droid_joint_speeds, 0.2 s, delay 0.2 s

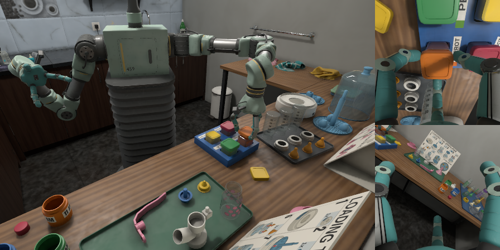R joints -10 25 80 142 -96 108 -148, 261 -348 245, 80 60 -7, 60 -80 6, 142, tips 0 -82 147, 71 41 147, -71 41 147. L joints 96 58 -99 95 -120 105 -122, 497 371 89, -1 0 -100, -58 -82 1, 58, tips 0 37 146, 34 -19 146, -30 -18 146. Torso joints 319. Base. Camera 1102 -11 528, -83 20 -52, 23 97 1

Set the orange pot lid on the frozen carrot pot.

[0.00, 0.00, 0.00, 0.00, 0.00, 0.00, 0.00, 0.00, 0.000, 0.000, 0.000, 0.000, 0.000, 0.000, 0.000, 0.000, 0.000, -0.08, 0.00, 0.00, 0.00, -0.01, -0.08, 0.04, 0.70, 0.000, 0.000, 0.000, 0.000, 0.000, 0.000, -0.006, 0.003, 0.005, 0.000, 0.000, 0.000, 0.00]
